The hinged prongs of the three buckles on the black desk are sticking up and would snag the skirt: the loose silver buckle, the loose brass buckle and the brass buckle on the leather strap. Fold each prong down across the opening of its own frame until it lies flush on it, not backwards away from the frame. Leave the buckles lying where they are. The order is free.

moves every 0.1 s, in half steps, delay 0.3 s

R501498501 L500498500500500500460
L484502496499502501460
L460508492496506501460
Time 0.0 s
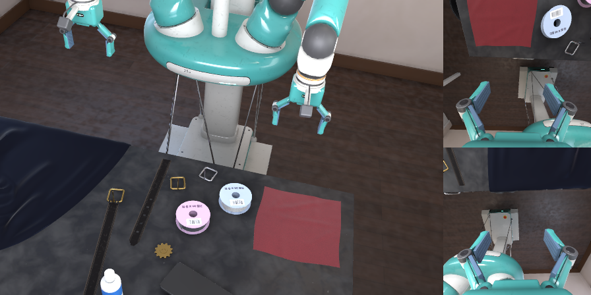C543 R429659507500600500402500522096e433580575 L559675464500600500402500522096e576591529

L436516485493510501460
L418522481493510501460
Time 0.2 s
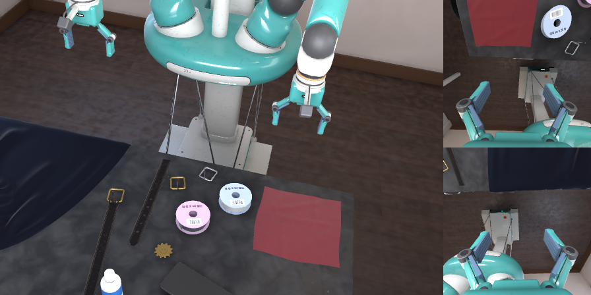C543 R429659507500600500402500522096e433580575 L559675463500600500402500522094e576591528

R499496501 L408528477494510503460
L408530477494510503460
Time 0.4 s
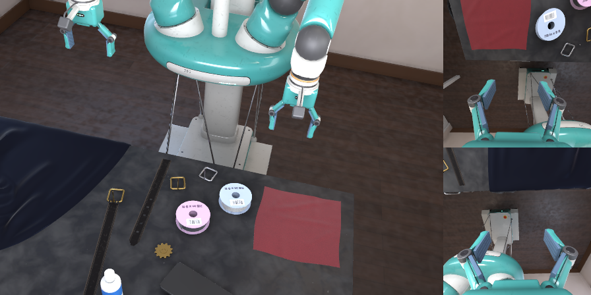C543 R429659507500600500402500522096e433580575 L553677462499600498403500525073e574592528

L409530478492510503463
L409532478492510503500
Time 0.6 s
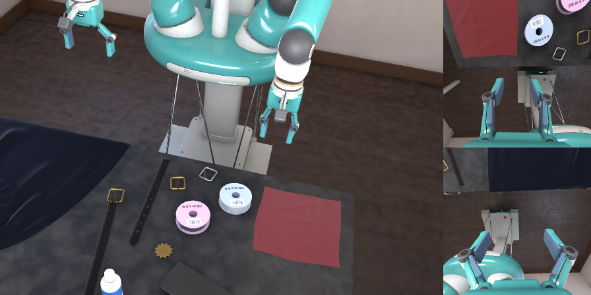C543 R429659507500600500402500522096e433580575 L544680460499600496404500529044e570593525

L409534478493510504500
L412538478493510504500
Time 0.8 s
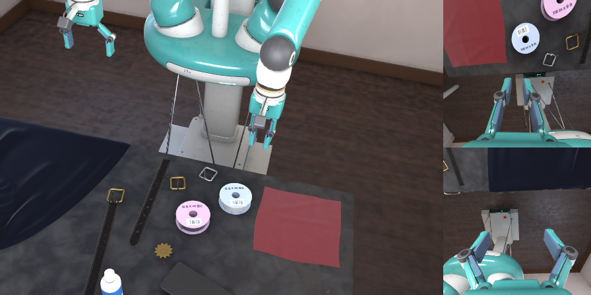C543 R429659507500600500402500522096e433580576 L534683457498600494405500532015e564596522

L415542478492510503500
L418546481492510503500
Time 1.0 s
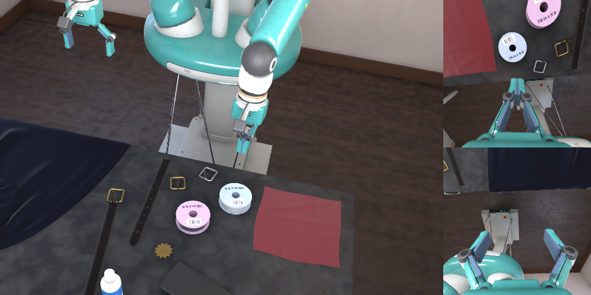C543 R429659507500600500402500522096e433580576 L524687455497600492407500536000e559600519

L429542484492510503500
L449536486494510503500
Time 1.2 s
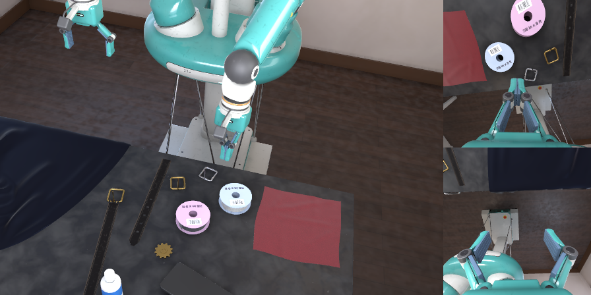C543 R429659507500600500402500522096e433580576 L515692453495599489408499539000e553604517

R501498501 L470522493494508503500
hold
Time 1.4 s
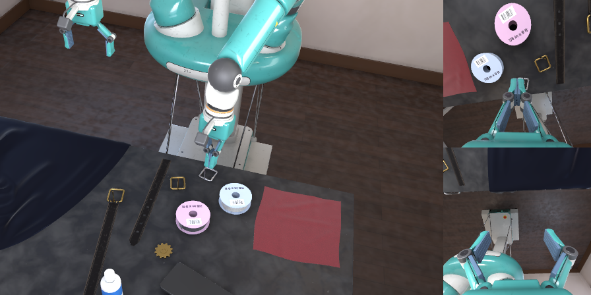C543 R429659507500600500402500522096e433580576 L506697450494599487409500542000e547609514

L499498501
hold
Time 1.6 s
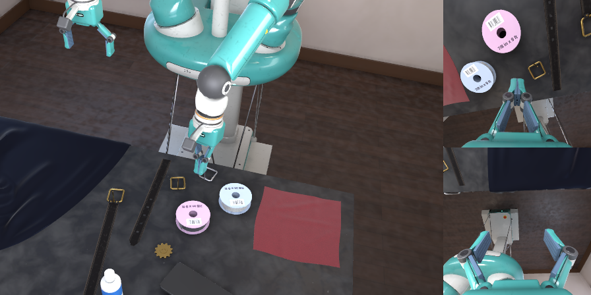C543 R429659507500600500402500522096e433580576 L502701449493599486411500546000e543613513

hold
hold
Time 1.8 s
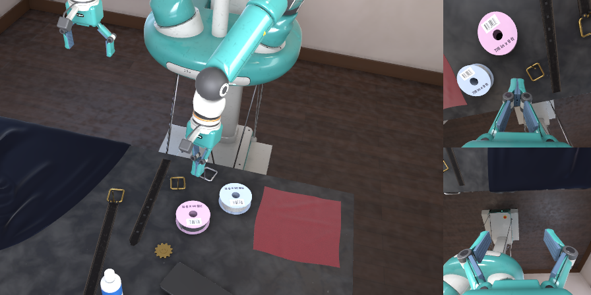C543 R429659507500600500402500522096e433580575 L501701449492598484411500546000e542614513

hold
L501496501
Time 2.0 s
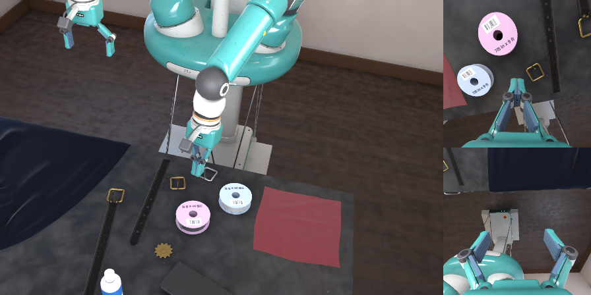C543 R429659507500600500402500522096e433580575 L501701449492598484411500546000e542614513

L501494501
L501494501
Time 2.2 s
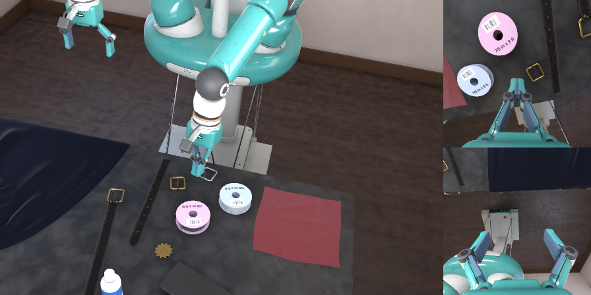C543 R429659507500600500402500522096e433580575 L501701449492598484411500546000e542614513

hold
hold
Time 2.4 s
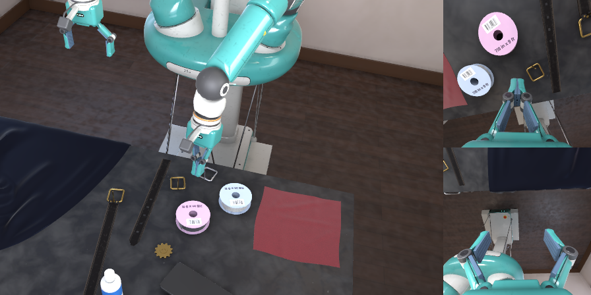C543 R429659507500600500402500522096e433580575 L501701449492598484411500546000e542614513

L509510508
L514522517
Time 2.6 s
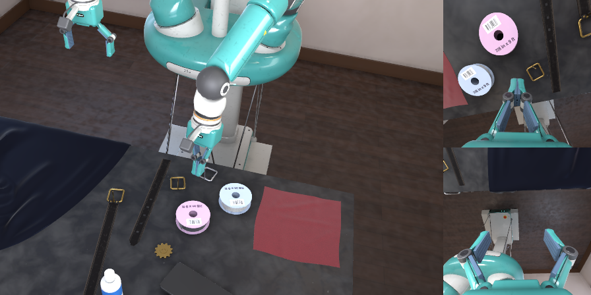C543 R429659507500600500402500522096e433580575 L501701449492598484411500546000e542614513

L517522525
L516514530
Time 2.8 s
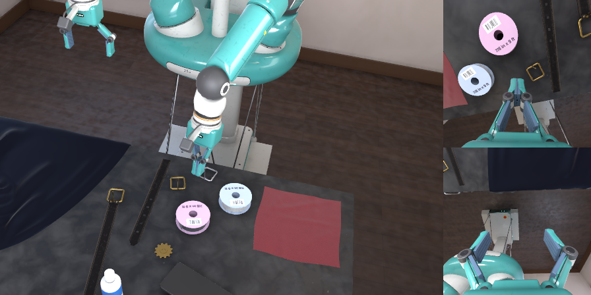C543 R429659507500600500402500522096e433580575 L501701449492598484411500546000e542614513

L517510534
L519510535
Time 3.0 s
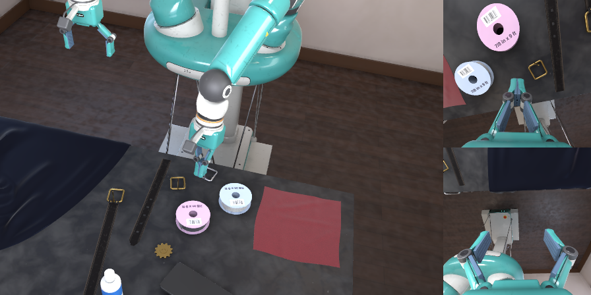C543 R429659507500600500402500522096e433580575 L503704451492598484411500546000e543613513

L516516527
L511522520
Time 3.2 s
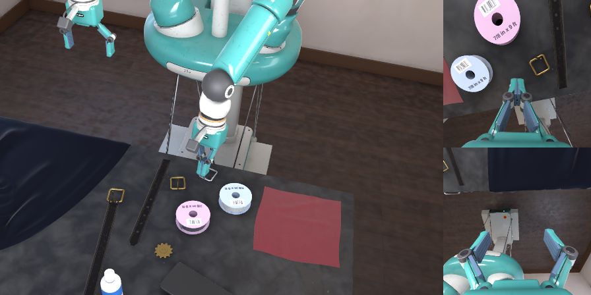C543 R429659507500600500402500522096e433580575 L505706454492598484411500546000e545611513

L506524511
L503520508
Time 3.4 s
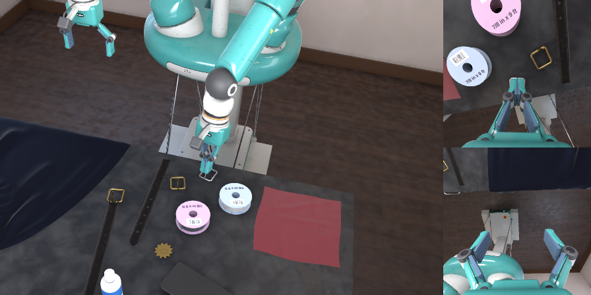C543 R429659507500600500402500522096e433580575 L507707458492598484411500546000e547609514

L501510504
hold
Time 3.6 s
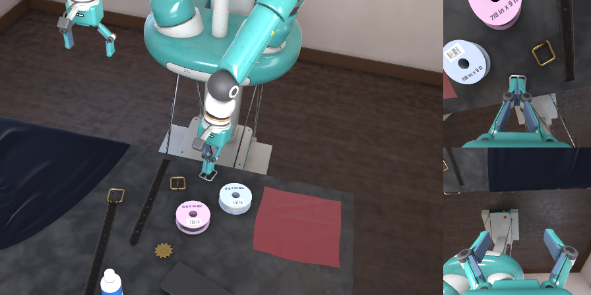C543 R429659507500600500402500522096e433580575 L508710460492598484411500546000e548609514

L500498500
hold
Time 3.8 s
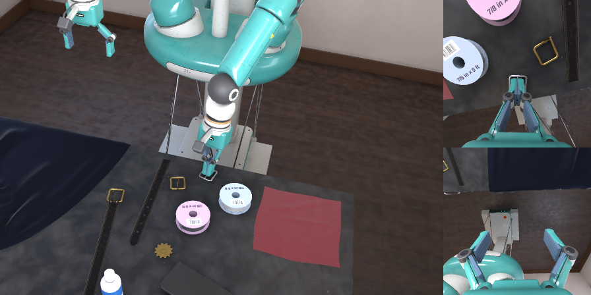C543 R429659507500600500402500522096e433580575 L508712460492598484411500546000e548610514

hold
hold
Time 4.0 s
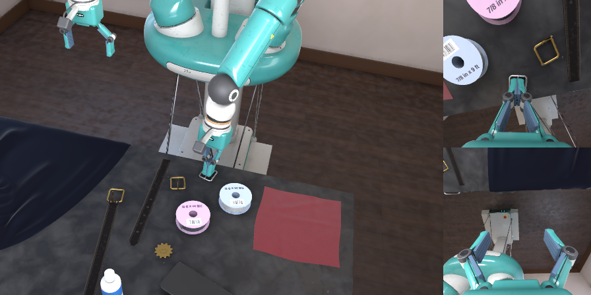C543 R429659507500600500402500522096e433580575 L508713460492598484411500546000e548610513

L497476497499494501500
L493456493497486500500
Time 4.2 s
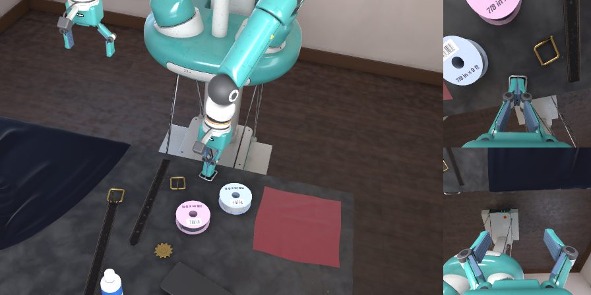C543 R429659507500600500402500522096e433580575 L508713460492598484411500546000e547610513

L481442479494476500500
L470446465493468501500
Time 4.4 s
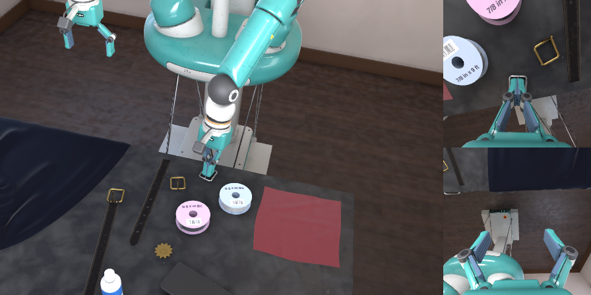C543 R429659507500600500402500522096e433580575 L508712460492598484411500546000e547610513

L460458452492466503500
L453472445490464502500
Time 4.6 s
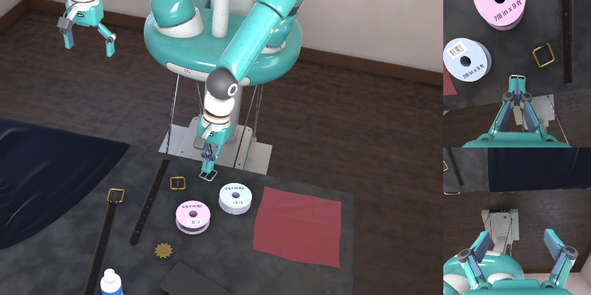C543 R429659507500600500402500522096e433580575 L507707459493598482408501540000e547608515

L450484442490464502500
L453494442492466500500
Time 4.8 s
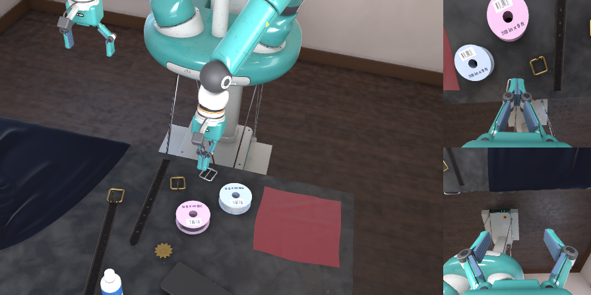C543 R429659507500600500402500522096e433580575 L503702454494598479404501528000e545608516

L461502454490466502500
L471504466490468502500
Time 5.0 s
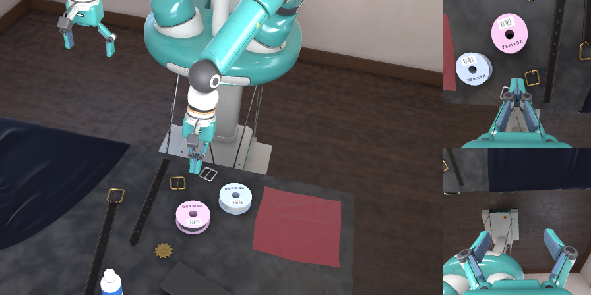C543 R429659507500600500402500522096e433580575 L498699448497597475401501515000e540611515

L484500482493480501500
hold
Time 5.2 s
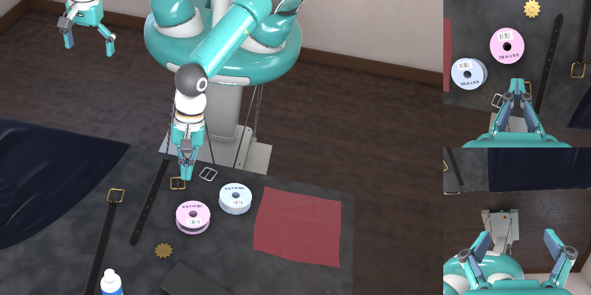C543 R429659507500600500402500522096e433580575 L493699442500596472400501503000e534618513

hold
hold
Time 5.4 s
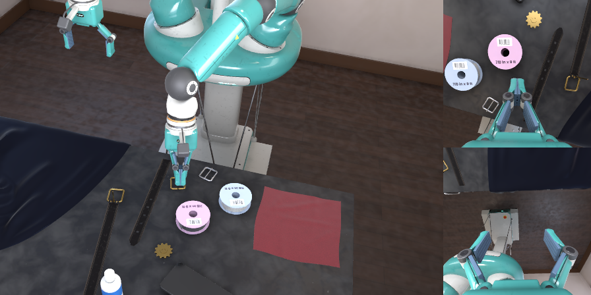C543 R429659507500600500402500522096e433580575 L490700439503595470400501492000e530623513

hold
L500514508
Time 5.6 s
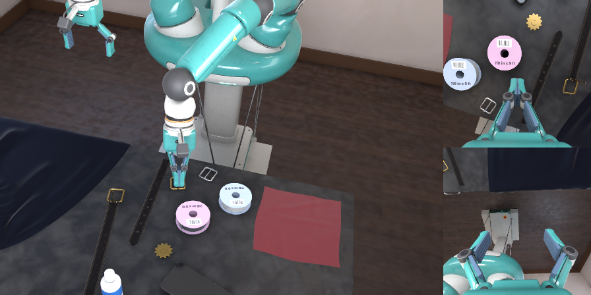C543 R429659507500600500402500522096e433580575 L490700439503595469400500490000e529625513

L500528520
L499526530
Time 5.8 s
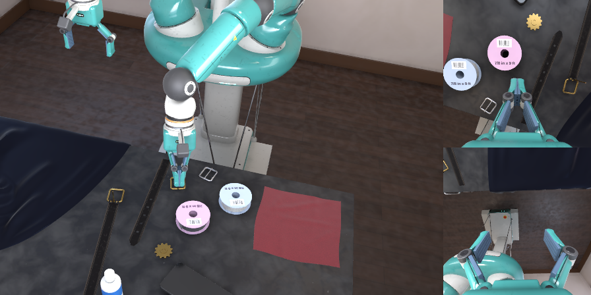C543 R429659507500600500402500522096e433580575 L490700439503595469400500491000e529625513

L497512534
L495508537
